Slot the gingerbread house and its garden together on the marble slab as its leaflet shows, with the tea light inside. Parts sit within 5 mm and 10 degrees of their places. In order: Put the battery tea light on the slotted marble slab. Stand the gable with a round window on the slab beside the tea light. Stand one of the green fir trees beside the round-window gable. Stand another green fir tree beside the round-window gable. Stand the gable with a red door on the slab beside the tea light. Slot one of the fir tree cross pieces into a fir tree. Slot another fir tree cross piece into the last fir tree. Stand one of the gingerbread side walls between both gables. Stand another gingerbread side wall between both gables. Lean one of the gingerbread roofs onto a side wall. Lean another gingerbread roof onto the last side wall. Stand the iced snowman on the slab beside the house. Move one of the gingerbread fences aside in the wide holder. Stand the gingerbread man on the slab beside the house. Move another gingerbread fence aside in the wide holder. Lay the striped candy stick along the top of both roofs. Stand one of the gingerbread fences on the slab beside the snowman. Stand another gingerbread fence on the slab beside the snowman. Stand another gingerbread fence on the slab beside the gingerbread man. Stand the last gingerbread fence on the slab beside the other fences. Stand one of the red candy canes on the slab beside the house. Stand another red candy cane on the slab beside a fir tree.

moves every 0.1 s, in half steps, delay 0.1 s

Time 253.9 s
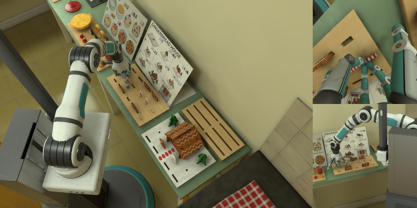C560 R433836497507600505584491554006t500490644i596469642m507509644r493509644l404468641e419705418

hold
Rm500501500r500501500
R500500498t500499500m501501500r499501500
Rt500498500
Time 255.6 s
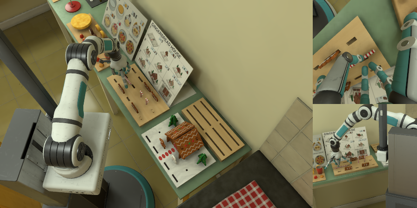C560 R432830496507600505584492554020t500482646i613463629m510515646r489515647l388464629e418699416

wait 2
R500496498t500496500m503504500r498503500
R500492498t500493500m505506500r495506500
R500488498500502500500t500490500m506509500r494508500
R500488496500504500500t500489500m507509500r493509500
R502488496500506500500t500489500m507510500r493510500
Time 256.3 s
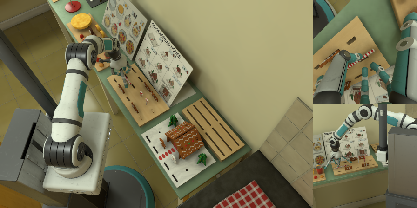C560 R432829496507600504584492554033t500475646i613463629m514520646r486520646l388464629e418699416

R502488498500508500500t500489500m507510500r493510500
R504490499500512500500t500489500m507510500r493510500
R504494497500516500500t500489500m507510500r493510500
R504498497500520502500t500489500m507509500r493510500
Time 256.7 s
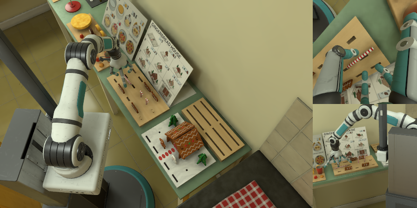C560 R432827496507600504587492548062t500461646i613463629m523531646r477531646l388464629e418698416

R504498497500522502500t500489500m507509500r493510500
R506498497500524502500t500489500m507509500r493509500
R506498497500526502500t500489500m507510500r493509500
R506500497500528502500t500489500m507510500r493509500
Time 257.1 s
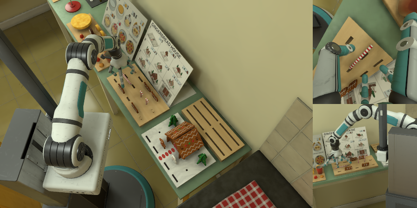C560 R433827496507600502594493534090t500447646i613463629m531542646r469543647l388464629e419698416

R506500497500528502500t500489500m507510500r493510500
R506498497500528502500t500489500m507509500r493510500
R506498497500528502500t500489500m507509500r493510500
R509498495500528502500t500491500m505507500r495507500
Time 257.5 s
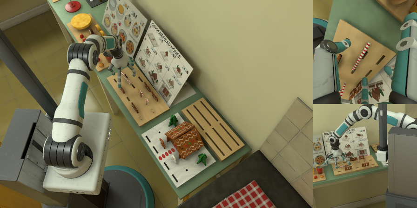C560 R435827495506600501599494514118t500432646i613463629m539554647r461554647l388464629e420699416

R509498495500528502500t500495500m503505500
R506498497502528502500
R506498497502528502500
R506498497500528502500
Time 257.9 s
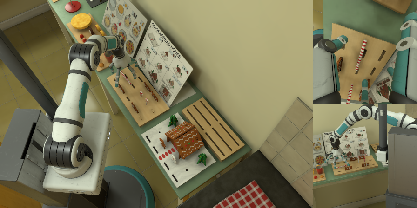C560 R436827495504600500600496492135t500424647i613463629m544561647r456561647l388464629e421700416

R506498497500528502500
R506498497502526502500
R506498497502526502500
R506498497500528502500
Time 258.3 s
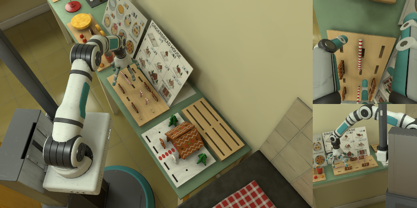C560 R438827495502600499596497472135t500424647i613463629m544561647r456561647l388464629e422700416

R506498497500528502500
R507498495502526500500
R505498495502522500500
R504498497502520502500
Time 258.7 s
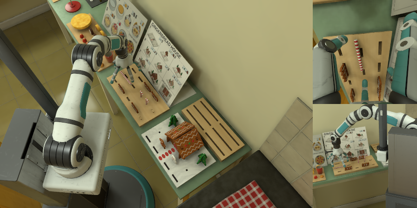C560 R439827494501600499588499453135t500424647i613463629m544561647r456561647l388464629e423700416

R504500499500516502500
R502504498500514500500
R500508496500510500500
R500510496500506500500
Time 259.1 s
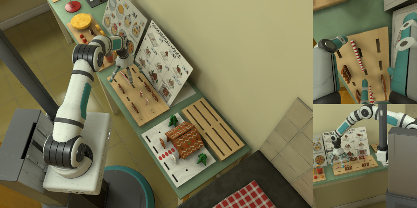C560 R440828494500600500581500441135t500424647i613463629m544561647r456561647l388464629e424701416

R502510498502504500500
R500506498
R500502496
hold
